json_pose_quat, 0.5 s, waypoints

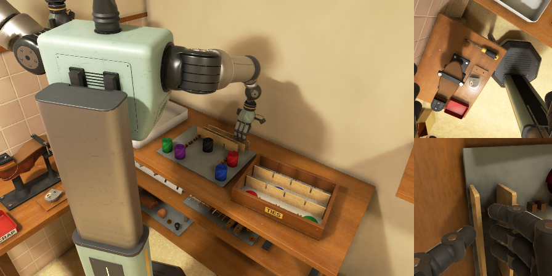R 594 -341 80, -18 8 -98, -91 37 20, 13, tips 0 -16 145, 23 15 147, 0 14 147, -23 14 147. L 372 373 507, 0 0 -100, 0 -100 0, 126, tips 0 76 145, 23 -74 147, 0 -74 147, -23 -74 147. Base. Camera -667 -413 951, 80 16 -58, 22 -97 4
{"right": {"position": [0.594, -0.341, 0.080], "rotation": [0.052, 0.553, -0.827, -0.084], "gripper": 0.013, "thumb": [0.000, -0.016, 0.145], "index": [0.023, 0.015, 0.147], "middle": [0.000, 0.014, 0.147], "ring": [-0.023, 0.014, 0.147]}, "left": {"position": [0.372, 0.373, 0.507], "rotation": [0.001, 1.000, 0.000, -0.001], "gripper": 0.126, "thumb": [0.000, 0.076, 0.145], "index": [0.023, -0.074, 0.147], "middle": [0.000, -0.074, 0.147], "ring": [-0.023, -0.074, 0.147]}, "base": [0.000, 0.000, 0.000]}

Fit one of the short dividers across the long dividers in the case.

{"right": {"position": [0.594, -0.341, 0.066], "rotation": [0.050, 0.553, -0.828, -0.079], "gripper": 0.014, "thumb": [0.000, -0.017, 0.144], "index": [0.023, 0.015, 0.146]}}
